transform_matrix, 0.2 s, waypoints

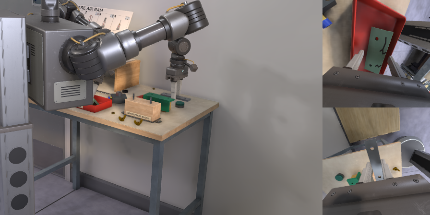R 541 -130 140, 0 -1 -100, -92 -39 0, 27. L 343 288 49, -43 -18 -88, -82 -34 47, 70. Base. Camera -547 -1455 649, 58 75 -32, 80 -59 7
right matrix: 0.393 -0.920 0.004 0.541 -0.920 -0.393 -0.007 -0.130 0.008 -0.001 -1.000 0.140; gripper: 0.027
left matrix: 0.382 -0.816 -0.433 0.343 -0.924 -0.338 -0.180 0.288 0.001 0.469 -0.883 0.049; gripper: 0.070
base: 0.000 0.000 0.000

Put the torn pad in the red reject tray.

right matrix: 0.393 -0.920 0.005 0.540 -0.920 -0.393 -0.007 -0.130 0.008 -0.001 -1.000 0.141; gripper: 0.000
left matrix: 0.382 -0.821 -0.425 0.343 -0.924 -0.338 -0.178 0.287 0.003 0.460 -0.888 0.052
